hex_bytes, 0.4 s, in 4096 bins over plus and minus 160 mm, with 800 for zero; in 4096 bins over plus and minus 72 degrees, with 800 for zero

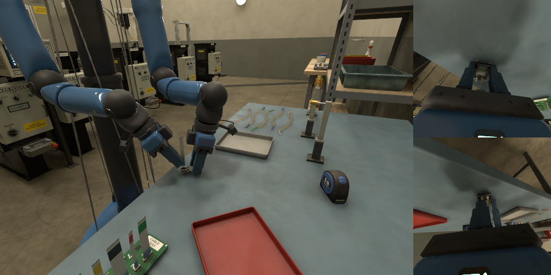R -91 323 513, 57 82 9, -16 0 99, 0. L -42 352 529, -25 97 -4, 17 0 -99, 34. Camera 369, -1 43 90, 100 2 0

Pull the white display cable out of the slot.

74C6AC6EB8537C9A71FEA80C7FC7B6800800800680
